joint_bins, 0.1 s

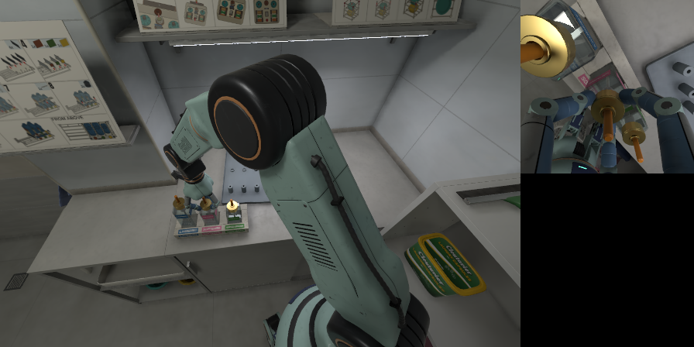R joints -26 32 99 -3 45 106, 454 227 966, -1 -1 -100, 22 -98 0, 35, tips 0 -25 146, 23 12 146, -20 15 146. Torso joints 312. Base. Camera 41 181 1561, 61 -24 -76, -37 -93 0

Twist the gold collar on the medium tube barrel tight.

128 128 128 128 128 128 74 128 127 128 130 129 128 127 129 128 128 128 128 128
